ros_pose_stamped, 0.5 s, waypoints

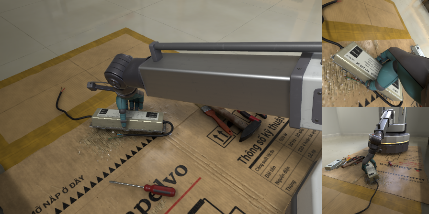R 815 88 61, -15 20 -97, 62 -74 -25, 63, tips 15 9 123, 21 89 123, 4 86 123, -13 86 120, -28 91 104. Camera 325 434 655, 51 -53 -68, -72 -69 0
pose: {position: {x: 0.8155, y: 0.0880, z: 0.0611}, orientation: {x: -0.932, y: -0.340, z: 0.035, w: 0.122}}
gripper: {position: 0.0632}
thumb: {thumb_x: 0.0155, thumb_y: 0.0093, thumb_z: 0.1229}
index: {index_x: 0.0209, index_y: 0.0890, index_z: 0.1227}
middle: {middle_x: 0.0038, middle_y: 0.0859, middle_z: 0.1228}
ring: {ring_x: -0.0128, ring_y: 0.0861, ring_z: 0.1198}
little: {little_x: -0.0278, little_y: 0.0911, little_z: 0.1035}

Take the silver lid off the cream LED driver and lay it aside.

pose: {position: {x: 0.7588, y: 0.1309, z: 0.0750}, orientation: {x: -0.892, y: -0.296, z: 0.101, w: 0.326}}
gripper: {position: 0.0485}
thumb: {thumb_x: 0.0180, thumb_y: 0.0567, thumb_z: 0.1058}
index: {index_x: 0.0206, index_y: 0.0651, index_z: 0.1226}
middle: {middle_x: 0.0047, middle_y: 0.0692, middle_z: 0.1197}
ring: {ring_x: -0.0125, ring_y: 0.0791, ring_z: 0.1197}
little: {little_x: -0.0277, little_y: 0.0872, little_z: 0.1052}
